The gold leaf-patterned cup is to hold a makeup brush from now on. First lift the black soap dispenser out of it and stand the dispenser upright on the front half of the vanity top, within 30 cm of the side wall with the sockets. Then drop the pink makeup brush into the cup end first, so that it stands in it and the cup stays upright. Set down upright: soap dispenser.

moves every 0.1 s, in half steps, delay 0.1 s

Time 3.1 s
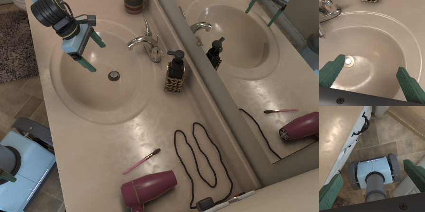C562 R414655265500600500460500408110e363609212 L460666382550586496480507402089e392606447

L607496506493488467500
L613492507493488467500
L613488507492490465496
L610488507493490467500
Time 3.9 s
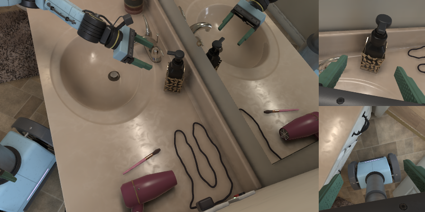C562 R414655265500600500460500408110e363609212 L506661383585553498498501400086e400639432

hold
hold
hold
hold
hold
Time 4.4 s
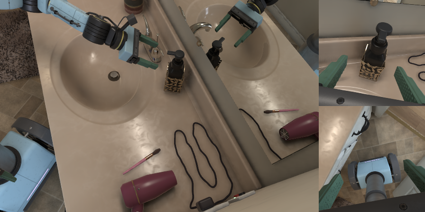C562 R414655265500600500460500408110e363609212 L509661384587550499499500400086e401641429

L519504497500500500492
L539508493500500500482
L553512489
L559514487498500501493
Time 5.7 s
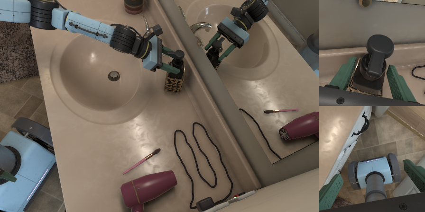C562 R414655265500600500460500408110e363609212 L529667380587550499498500400057e413644413

hold
hold
hold
hold
L501480502
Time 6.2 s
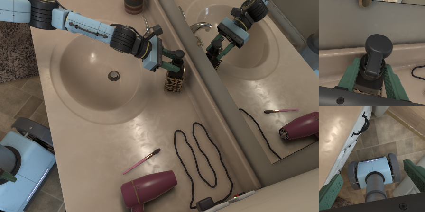C562 R414655265500600500460500408110e363609212 L529666380587550499498500400041e413644413

L501458502
L502432499e510472512
R497500500 L500420500
L500412500499500498500
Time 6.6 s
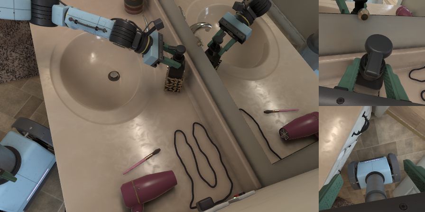C562 R414655265500600500460500408110e363609212 L529659380586550499499500400041e414641414

L502416499
R500500500 L502430499
L502448499
L500472500
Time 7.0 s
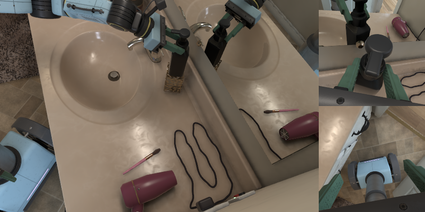C562 R414655265500600500460500408110e363609212 L529641380586550499499500400041e417635415

hold
L500498500
L500498500
L496498495
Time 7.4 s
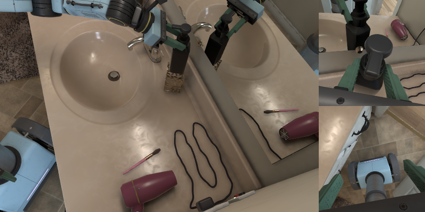C562 R414655265500600500460500408110e363609212 L529638380587550499499500400041e417634415

L482498476500506500500
L467498452500514500500
L452498431500518500500
L439502415499522498500
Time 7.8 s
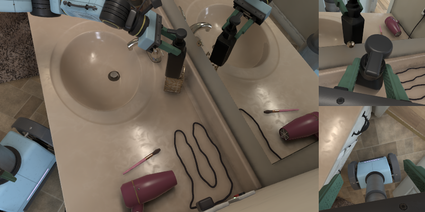C562 R414655265500600500460500408110e363609212 L524638373586550493492500400041e416635416

L435506408499526498500e486510512
L435508408500526500500
L435512408500524500500
L434518409500524500500
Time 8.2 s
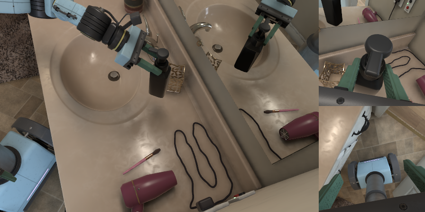C562 R414655265500600500460500408110e363609212 L509639354584550477474500404041e414637417

L434518409500524500500
L435520411500524500500
L435520411500524500500
L435520411500522500500
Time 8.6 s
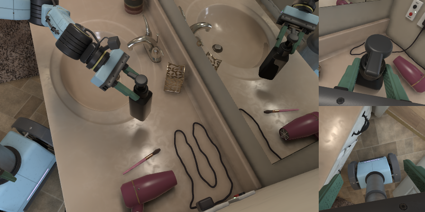C562 R414655265500600500460500408110e363609212 L494644334578550462457500410041e413642414

L434522412500522500500e502520475
L434522412499524498500
L434520412499524498500
L434520412500522500500
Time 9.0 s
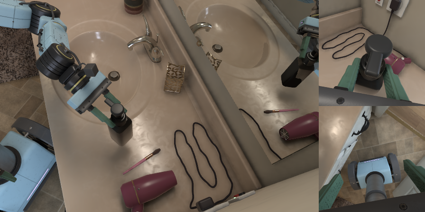C562 R414655265500600500460500408110e363609212 L479649314571550449442500419041e413647409

L435522414500522500500
L440528422498522501500
L451542439498518501500
L467552457500512500500
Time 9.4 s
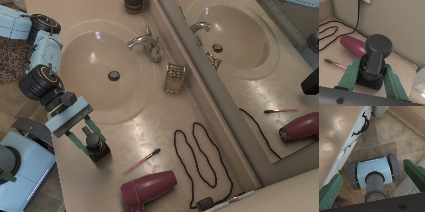C562 R414655265500600500460500408110e363609212 L466655296561550438429500430041e412653399

L482558479
L493554495
L497540503
L500524503
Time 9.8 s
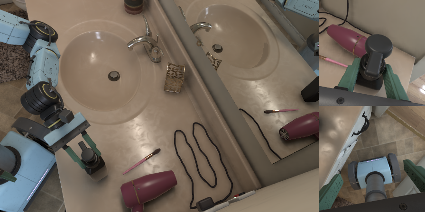C562 R414655265500600500460500408110e363609212 L462667292559550436427500432041e408659397

L500510500
L501508502
L501508502501500502500
hold
L501510502501500502521
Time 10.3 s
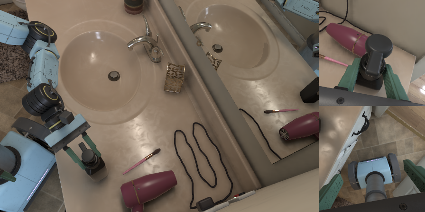C562 R414655265500600500460500408110e363609212 L462668292559549436426500432041e407660397

hold
hold
hold
L498496504
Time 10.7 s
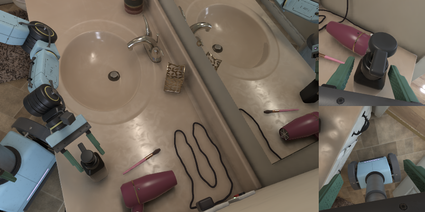C562 R414655265500600500460500408110e363609212 L462669292559550436426500432062e407660397

L486486517504502499500
L472474532509504495500e505480537
L463464547514508491500
L464462557521512490497
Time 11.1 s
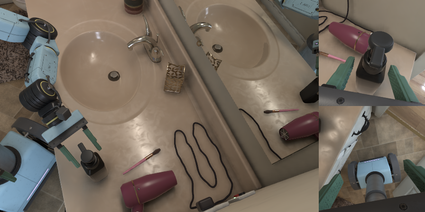C562 R414655265500600500460500408110e363609212 L459666296559551437426503433062e407658402

L488472557532520486500
L517488554541528481500
L536498548544530478500
L543502548547532478500
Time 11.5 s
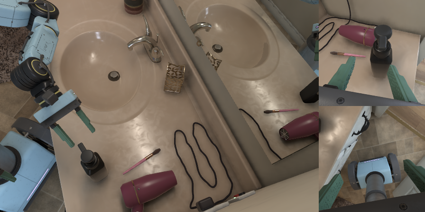C562 R414655265500600500460500408110e363609212 L455661307557557441420523445059e411647413

L545506544547532478500
L545508538546532480496
L546512529547534481500
L546514521547536481496
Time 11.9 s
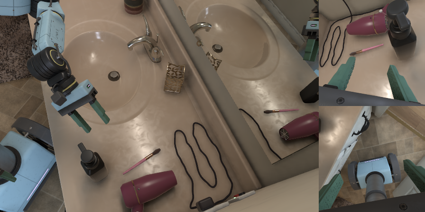C562 R414655265500600500460500408110e363609212 L466662318554568451417553483057e415636417

L546520511545538483500
L545526501545538485500
L545530491544538487500
L545534483542540488496
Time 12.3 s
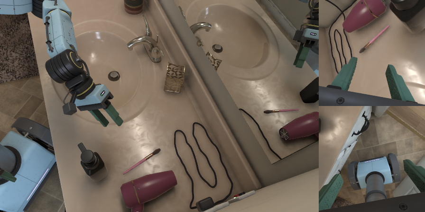C562 R414655265500600500460500408110e363609212 L477667321551577461427563526053e420631412

L544534481542542491500
L545534483543544492500
L547534481543544492500
L545536483542544494497
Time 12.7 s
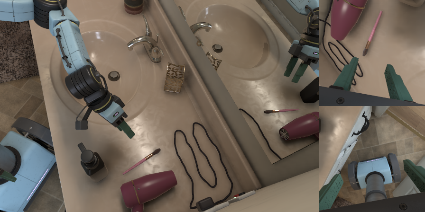C562 R414655265500600500460500408110e363609212 L487674317547584472446552566049e426629399

L544534481540544495500
L543532482539542496500
L534526487531534497500
L523518493521526498500
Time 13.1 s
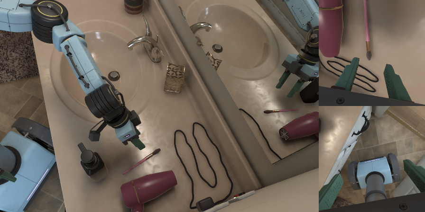C562 R414655265500600500460500408110e363609212 L497682313543589484475529592046e430627383

L513508497510514499500
hold
hold
hold
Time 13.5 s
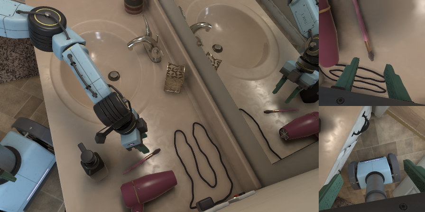C562 R414655265500600500460500408110e363609212 L501684312542590488487519597046e430626376

L506518495500496500495
L514536488501492502489
L517548483501492502500
L520550483501492502497
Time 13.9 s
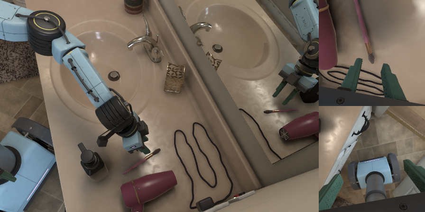C562 R414655265500600500460500408110e363609212 L502688310542590490484519597035e430628372

L518544490502494499500
L513534494502496499500
L509526498
L506518498
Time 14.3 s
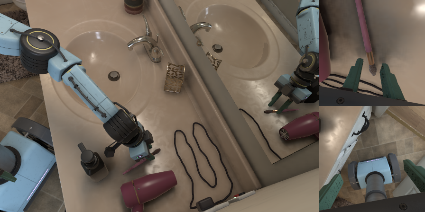C562 R414655265500600500460500408110e363609212 L506696308543590492480518596032e427631358

hold
L503508500500500500497
hold
L503506497497500500470
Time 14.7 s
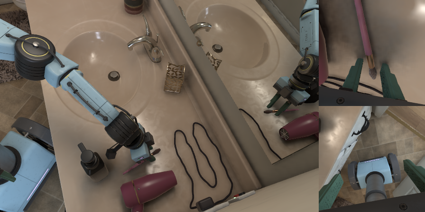C562 R414655265500600500460500408110e363609212 L507699307542590493478517596030e425631354

hold
hold
hold
hold
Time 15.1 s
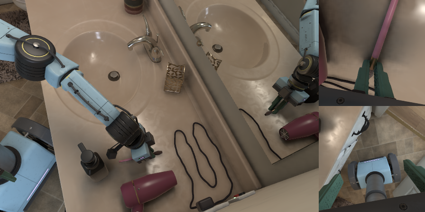C562 R414655265500600500460500408110e363609212 L508699307542590492478518596010e425631354

hold
L502478499500502497500
L504452499500502494500
L509428508501502492500
L509416514501502486500e523466567
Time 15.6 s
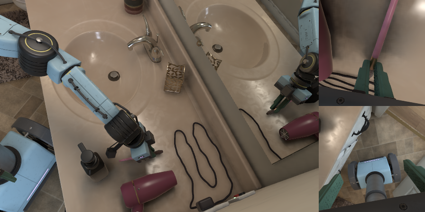C562 R414655265500600500460500408110e363609212 L508694307544589492480518596010e427630359

L514410522502504477500
L517408533504506471500
L520410543506506466500
L522416547506506466500
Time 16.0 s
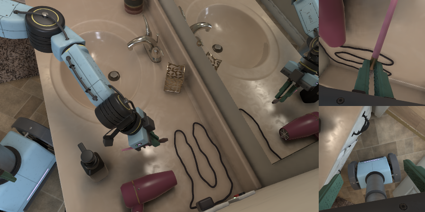C562 R414655265500600500460500408110e363609212 L510675312558581492486519597010e431623375

L524422556504506465500
L524430566507506465500
L526440575509506464500
L529446578507504465500
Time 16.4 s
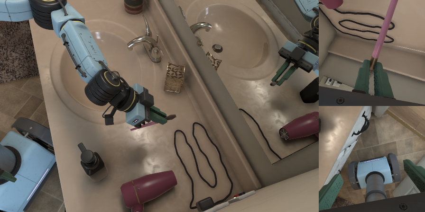C562 R414655265500600500460500408110e363609212 L515658325577563492495518598010e431618392

L528454583507504465500
L528460589509502464500
L527470587510502465500
L528476589510502465500
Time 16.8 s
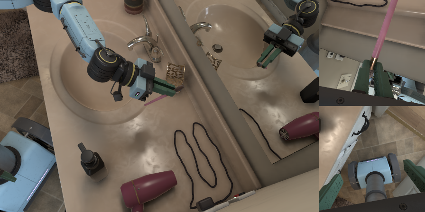C562 R414655265500600500460500408110e363609212 L520648341590544493501513599010e426617407

L526482590509502464500
L526486593509500464500
L525490592510500465500
L522494588510500468500e478514526
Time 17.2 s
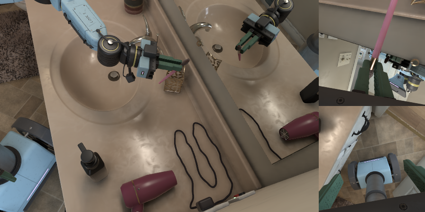C562 R414655265500600500460500408110e363609212 L527643363599516494505505600010e420620418

L517496570508500475500e487510516
L513496549506500482500e494506508
L505500525504500489500
hold
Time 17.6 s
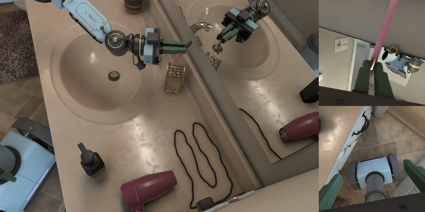C562 R414655265500600500460500408110e363609212 L531643379600497494506499600010e417622422

L500500500
hold
hold
hold
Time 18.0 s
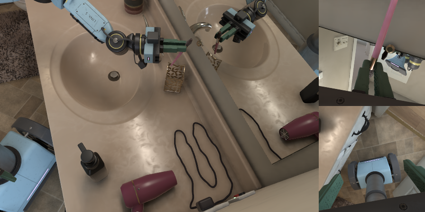C562 R414655265500600500460500408110e363609212 L532643380600495494506498600010e417623422

L508520501
L516544500
L512564498
L506574500
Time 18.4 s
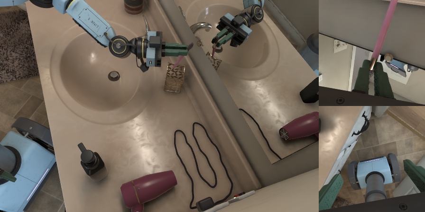C562 R414655265500600500460500408110e363609212 L534649380600494494506498600010e418625420

L501576502
L500576500
L500564500
L503548500
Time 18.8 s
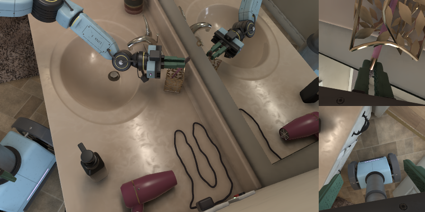C562 R414655265500600500460500408110e363609212 L534665379600494494506498600010e419634413

L508530501
L510518499
hold
hold
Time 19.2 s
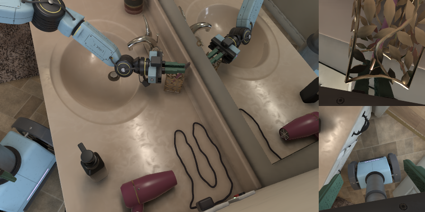C562 R414655265500600500460500408110e363609212 L536671379600494494506498600010e420638406

L500500500
hold
hold
L500500500500500500518
hold
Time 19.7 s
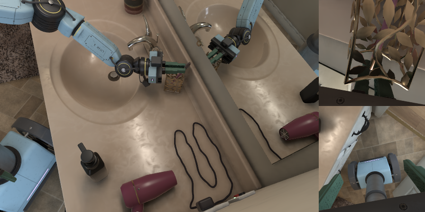C562 R414655265500600500460500408110e363609212 L536671379600494494506498600010e420638406

hold
hold
L496498498500500500506
L476488499
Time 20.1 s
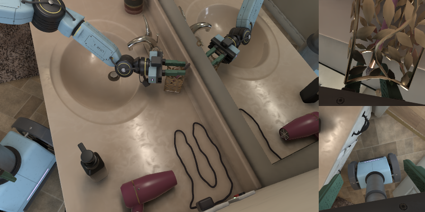C562 R414655265500600500460500408110e363609212 L536671379600494494506498600034e420638406

L454474502500500500511
L431460505
L417454504500500500510e463458583
L410452502e464452575
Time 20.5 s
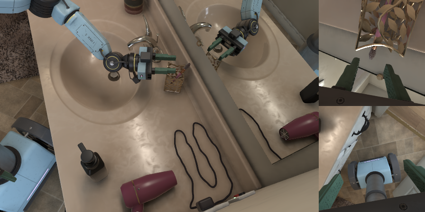C562 R414655265500600500460500408110e363609212 L524665380600495495505498600052e415634418

L413454503502500499505
L432462503
L453476500
L476488499
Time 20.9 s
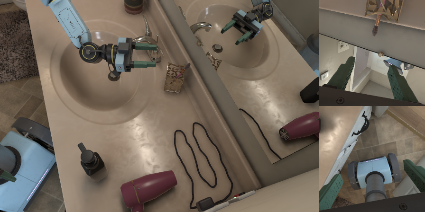C562 R414655265500600500460500408110e363609212 L507657381600495495505498600060e408625432

L493496501
hold
hold
hold
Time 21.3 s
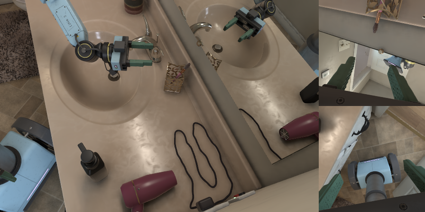C562 R414655265500600500460500408110e363609212 L505656381600495495505498600060e406623434

hold
hold
hold
hold
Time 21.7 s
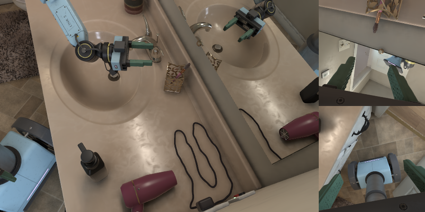C562 R414655265500600500460500408110e363609212 L505656381600495495505498600060e406623434

hold
hold
hold
hold
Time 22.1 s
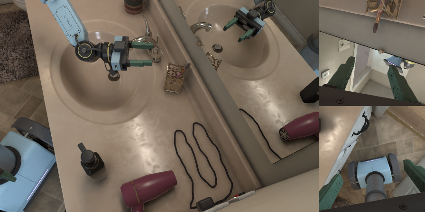C562 R414655265500600500460500408110e363609212 L505656381600495495505498600060e406623434

done
